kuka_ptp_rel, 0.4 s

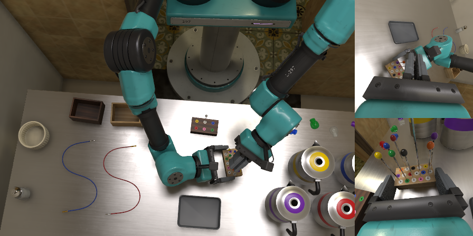R joints 5 64 87 -126 -64 -145, 691 -21 33, -18 92 -34, 98 19 0, 90. L joints -17 44 110 -35 -19 -152, 710 -8 150, 57 -60 -56, -47 -80 38, 6. Camera 877 -163 1230, -27 -2 -96, -4 100 -1

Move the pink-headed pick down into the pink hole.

R: GRIP(82.0)
L: PTP_REL {A1 0.23, A2 0.69, A3 0.01, A4 0.67, A5 -0.63, A6 -0.93}
L: GRIP(4.4)
